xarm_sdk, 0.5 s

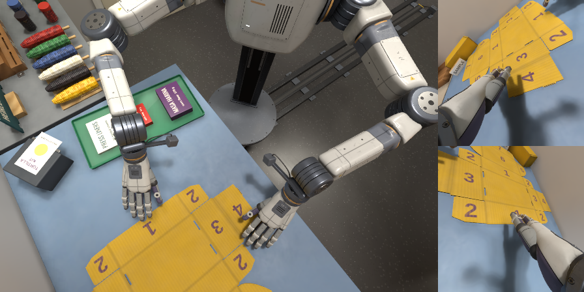R 668 -220 823, -9 -2 -100, 96 25 -9, 30, tips 56 104 75, 27 143 96, 4 153 102, -18 145 98, -40 122 85. L 656 143 824, -8 4 -100, -92 39 9, 30, tips 55 -104 75, 26 -143 97, 4 -154 102, -17 -145 97, -40 -122 85. Base. Camera 766 -9 1537, -36 -5 -93, -26 96 5
right.set_servo_cartesian([668.2, -220.1, 822.7, -174.9, -0.1, 104.8])
right.set_gripper_position(263)
right.move_thumb(55.9, 103.5, 74.5)
right.move_index(26.6, 143.3, 96.5)
right.move_middle(4.4, 153.1, 101.6)
right.move_ring(-17.9, 144.6, 97.8)
right.move_little(-39.6, 122.5, 85.0)
left.set_servo_cartesian([656.5, 143.5, 823.6, 175.0, 0.1, -113.1])
left.set_gripper_position(262)
left.move_thumb(55.2, -103.7, 74.7)
left.move_index(26.4, -143.1, 97.0)
left.move_middle(4.5, -153.5, 101.6)
left.move_ring(-17.5, -144.9, 97.5)
left.move_little(-39.7, -122.5, 85.1)
base.move(0.0, 0.0, 0.0)

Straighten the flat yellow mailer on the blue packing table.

right.set_servo_cartesian([660.6, -223.9, 791.4, -174.9, -0.1, 105.8])
right.set_gripper_position(266)
right.move_thumb(56.2, 103.5, 74.6)
right.move_index(26.6, 143.5, 96.2)
right.move_middle(4.2, 153.3, 102.4)
right.move_ring(-18.0, 144.7, 97.7)
right.move_little(-39.7, 122.5, 85.0)
left.set_servo_cartesian([651.2, 139.9, 791.8, 175.0, 0.1, -114.5])
left.set_gripper_position(259)
left.move_thumb(55.2, -103.5, 74.2)
left.move_index(26.5, -143.1, 97.1)
left.move_middle(4.4, -154.0, 101.7)
left.move_ring(-18.0, -144.8, 97.3)
left.move_little(-39.8, -122.5, 85.0)
